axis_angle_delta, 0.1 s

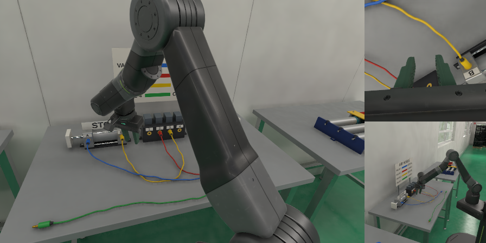R 481 423 957, 26 -4 -97, 17 99 1, 32. Base. Camera -175 147 1423, 87 11 -47, 16 -98 7

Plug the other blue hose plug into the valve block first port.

position: 0.1 -5.4 -0.1; rotation: -0.06 0.00 -1.00 8.5
base: 0.0 0.0 0.0
